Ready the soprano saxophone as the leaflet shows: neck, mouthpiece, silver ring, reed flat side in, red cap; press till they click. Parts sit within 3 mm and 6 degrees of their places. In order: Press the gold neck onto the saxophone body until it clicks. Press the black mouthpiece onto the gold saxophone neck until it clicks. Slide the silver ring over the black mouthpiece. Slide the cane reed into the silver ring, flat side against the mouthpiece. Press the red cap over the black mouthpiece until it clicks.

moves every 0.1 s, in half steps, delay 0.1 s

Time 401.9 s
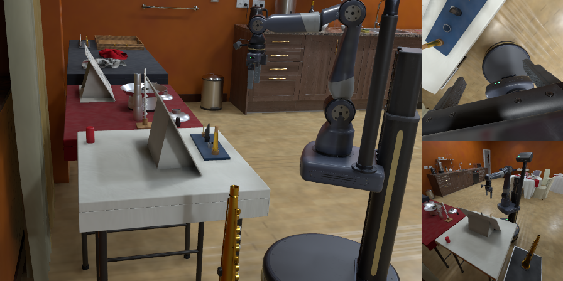C519 R548600707499600500530500595110e631526695

hold
R500496500
R500488500e500488500
R502476501e500476500
R502466501e500464500
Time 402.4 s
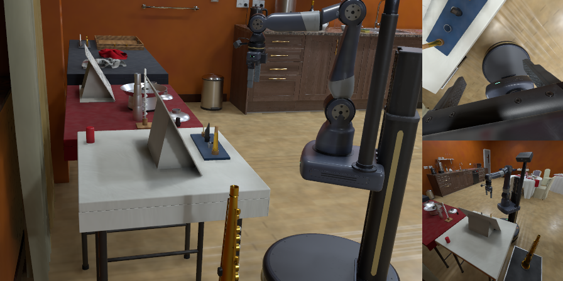C519 R548597707499600500530500595110e631523695

R501458502e500460500
R500448500e502458499
R500450500e502460499
R501456502e500460500
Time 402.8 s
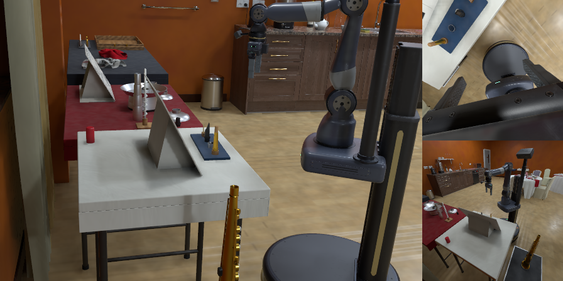C519 R548587707499600500530500595110e631515695

R501460502e500460500
R501462502e500460500
R500462500e500460500
R502458499e500460500
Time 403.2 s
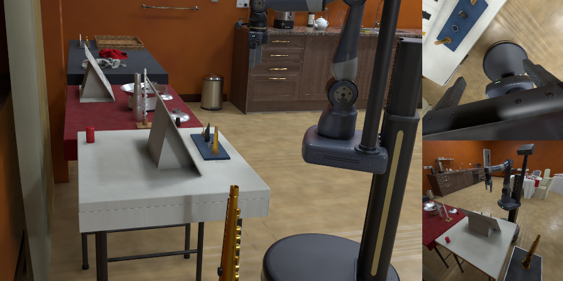C519 R548577707499600500530500595110e631506695

R502460499e500460500
R501460502e500460500
R501462502e500460500
R501462502e500460500
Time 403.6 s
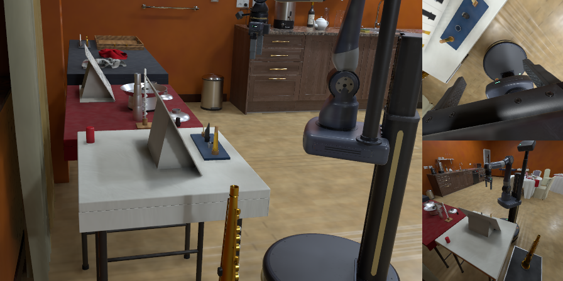C519 R548569707499600500530500595110e631497695

R500458500e500460500
R500460500e500460500
R501460502e500460500
R502460501e500460500
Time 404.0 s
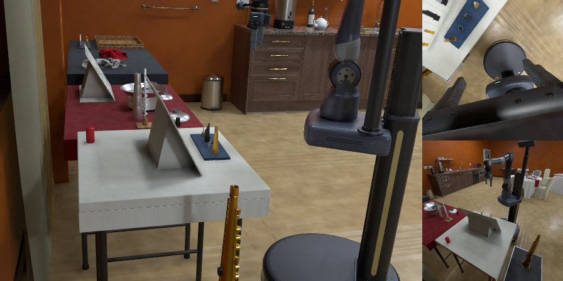C519 R548560707499600500530500595110e631488695

R502460501e500460500
R500464500e500458500
R501472502e498460501
R501484502e498474501
